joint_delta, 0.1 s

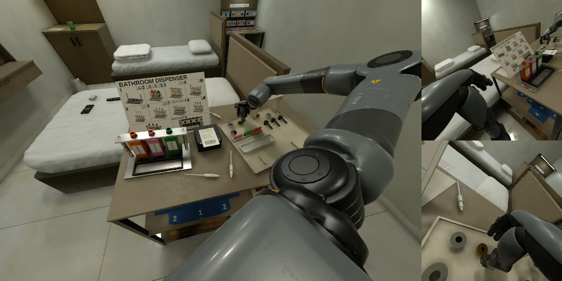R joints 57 107 -87 89 -98 29 -137, 501 -571 60, 0 0 -100, 84 -54 0, 40, tips 17 18 124, 26 75 125, 6 75 124, -13 40 67. L joints 54 64 -12 70 105 -95 -24, 617 355 304, -16 -30 -94, -68 72 -11, 96, tips 17 13 122, 29 -106 123, 6 -107 125, -18 -107 121. Torso joints 611. Base. Head -38 48. Camera 112 -49 564, 53 -41 -74, -62 -79 0

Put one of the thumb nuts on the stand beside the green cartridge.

R486480494489478482524501t500500500i500500500m500500500r500500500 L501499499499499500500500t500500500 B500500500
